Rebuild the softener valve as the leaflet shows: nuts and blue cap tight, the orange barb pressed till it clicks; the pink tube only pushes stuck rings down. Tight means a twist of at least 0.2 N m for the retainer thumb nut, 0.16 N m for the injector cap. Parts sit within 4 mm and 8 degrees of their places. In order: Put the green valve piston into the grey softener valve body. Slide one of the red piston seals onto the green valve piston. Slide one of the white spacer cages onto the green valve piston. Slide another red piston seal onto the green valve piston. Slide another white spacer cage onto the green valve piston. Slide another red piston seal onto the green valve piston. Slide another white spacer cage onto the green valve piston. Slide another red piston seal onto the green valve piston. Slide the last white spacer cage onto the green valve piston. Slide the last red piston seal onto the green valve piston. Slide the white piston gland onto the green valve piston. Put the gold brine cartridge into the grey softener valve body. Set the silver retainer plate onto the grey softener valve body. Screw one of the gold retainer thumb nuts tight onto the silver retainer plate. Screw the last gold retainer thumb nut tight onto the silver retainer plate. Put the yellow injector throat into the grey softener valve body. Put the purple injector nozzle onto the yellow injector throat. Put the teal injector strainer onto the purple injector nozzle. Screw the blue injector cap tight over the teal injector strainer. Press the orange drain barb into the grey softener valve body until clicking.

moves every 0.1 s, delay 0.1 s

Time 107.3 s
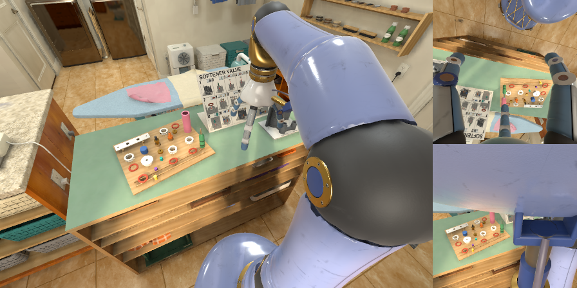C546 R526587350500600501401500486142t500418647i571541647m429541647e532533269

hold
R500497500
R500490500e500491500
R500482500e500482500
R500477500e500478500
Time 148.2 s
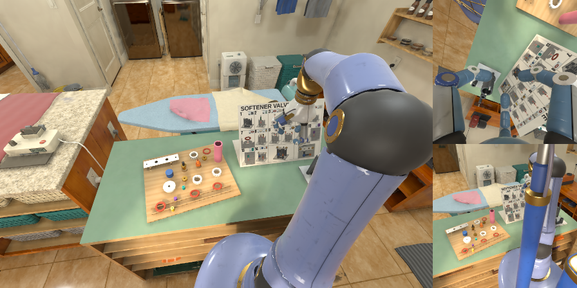C546 R562612367502600503484498599049t500468633i528516633m472517633e545537287

R439510523499496501500
R441512528499496501500
R444515532500496501500
R447518534500496501500
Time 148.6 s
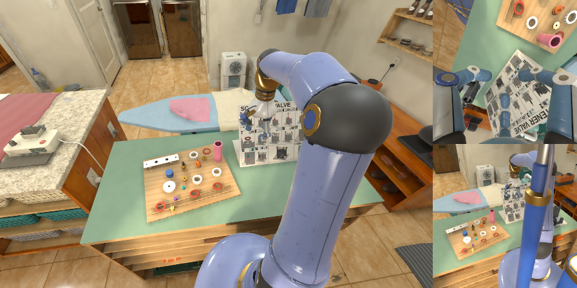C546 R536616378502600501479500598049t500468633i528516633m472517633e542540295

R449521534500496501500
R452525536501496501500e489527542
R456528535501497501500
R460530533501497501500
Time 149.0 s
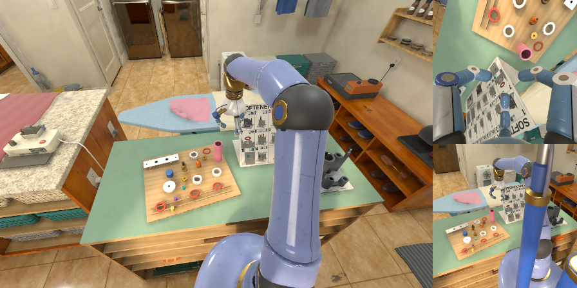C546 R512627394501600500473500596049t500468633i528516633m472517633e535553317

R463532531501497501500
R467535529501498501500
R473537525501498501500
R476540523
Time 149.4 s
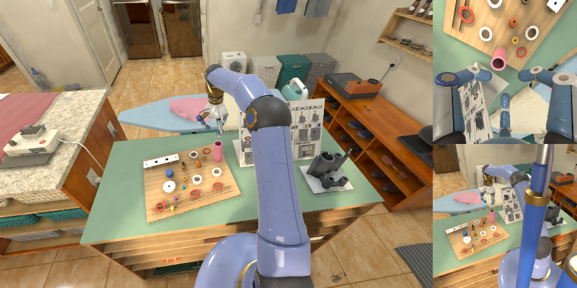C546 R497642406500600499470501595049t500468633i528516633m472517633e526569331

R479544520501498500500
R483547517
R488549513501499501500
R492550510501499501500
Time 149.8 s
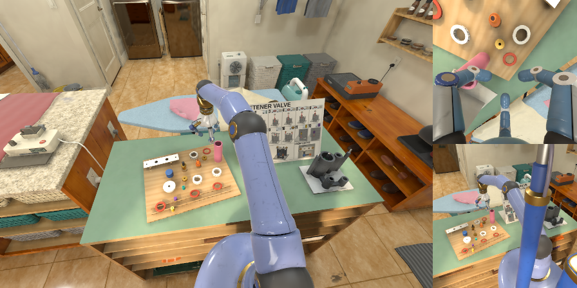C546 R489661413500600499468501595049t500468633i528516633m472517633e519585339

R495548507
R497543504
R500530501
R501514500
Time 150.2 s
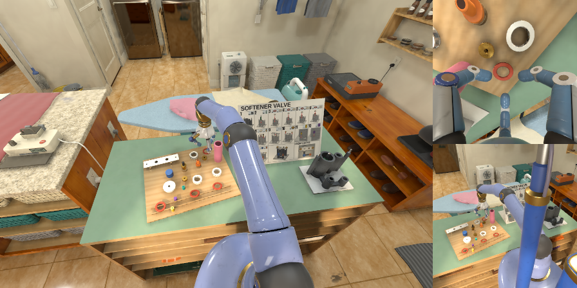C546 R487678415500600499467501594049t500468633i528516633m472517633e517594342

hold
hold
R502506499
R503512497
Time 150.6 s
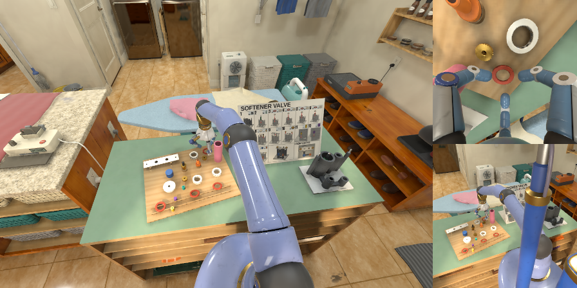C546 R488681415500600500467500594049t500468633i528516633m472517633e518596343

R502512498
R501509499
R500505500
hold
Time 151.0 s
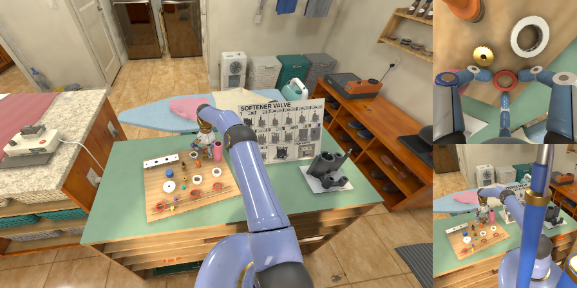C546 R488685414500600500467500594049t500468633i528516633m473516633e518597343

R500501500500499500500
hold
Rm499500500
Rt500502499i497498500m502498500
Rt500504500i495497500m504497500
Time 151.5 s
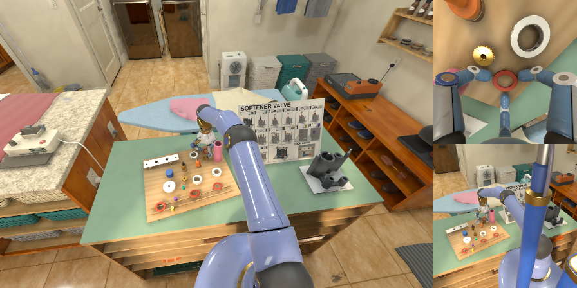C546 R488685414500600500467500594048t500468633i528516633m472516633e518597343

hold
Rt500503500i496498500m504498500
Ri500500501m504498500
Ri501500500m504498500
